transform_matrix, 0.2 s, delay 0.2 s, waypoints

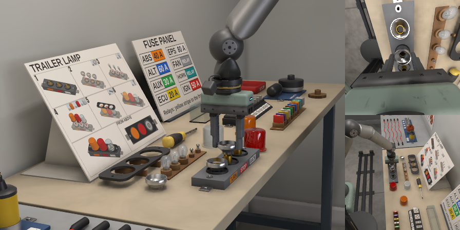R 254 -423 66, 0 0 -100, 0 -100 0, 46. Camera 1404 18 425, -87 -44 -23, -44 90 -4
matrix: 1.000 0.005 0.001 0.254 0.005 -1.000 0.000 -0.423 0.001 0.000 -1.000 0.066; gripper: 0.046

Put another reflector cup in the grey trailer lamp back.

matrix: 1.000 0.005 0.002 0.254 0.005 -1.000 -0.001 -0.423 0.002 0.001 -1.000 0.052; gripper: 0.041
